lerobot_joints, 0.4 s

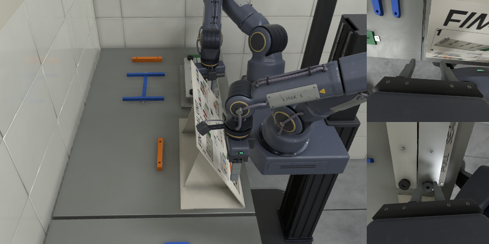R joints 51 56 75 142 -80 75 163, 272 -171 932, 0 0 -100, -98 -17 0, 26. L joints -48 -22 -55 132 -42 66 14, 252 327 1044, 0 0 -100, 0 -100 0, 65. Torso joints 582. Base. Camera 405 976 1759, -2 -76 -65, -100 3 0
{"right_j1.pos": 51.0, "right_j2.pos": 55.8, "right_j3.pos": 75.0, "right_j4.pos": 141.8, "right_j5.pos": -80.2, "right_j6.pos": 74.7, "right_j7.pos": 163.4, "right_grip.pos": 24, "left_j1.pos": -47.9, "left_j2.pos": -21.8, "left_j3.pos": -55.2, "left_j4.pos": 132.0, "left_j5.pos": -42.1, "left_j6.pos": 65.7, "left_j7.pos": 14.1, "left_grip.pos": 59, "t1.pos": 582.0, "forward.pos": 0.0, "left.pos": 0.0, "turn_left.pos": 0.0}

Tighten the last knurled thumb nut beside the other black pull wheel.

{"right_j1.pos": 50.9, "right_j2.pos": 55.8, "right_j3.pos": 74.9, "right_j4.pos": 141.8, "right_j5.pos": -80.2, "right_j6.pos": 74.7, "right_j7.pos": 163.4, "right_grip.pos": 33, "left_j1.pos": -47.9, "left_j2.pos": -21.8, "left_j3.pos": -55.2, "left_j4.pos": 132.0, "left_j5.pos": -42.1, "left_j6.pos": 65.7, "left_j7.pos": 14.1, "left_grip.pos": 59, "t1.pos": 581.9, "forward.pos": -0.1, "left.pos": -0.1, "turn_left.pos": 0.0}
